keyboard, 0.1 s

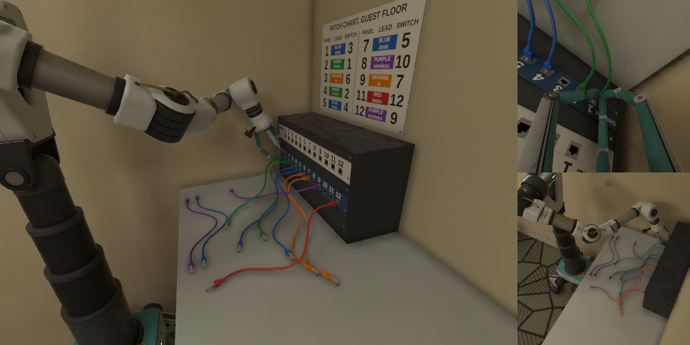R 56 341 924, 38 91 18, -41 0 91, 1, tips 0 -15 197, 3 -2 199, -3 -1 199. Base. Camera 1262, -3 40 92, 100 6 0

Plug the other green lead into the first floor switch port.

> a1 z70
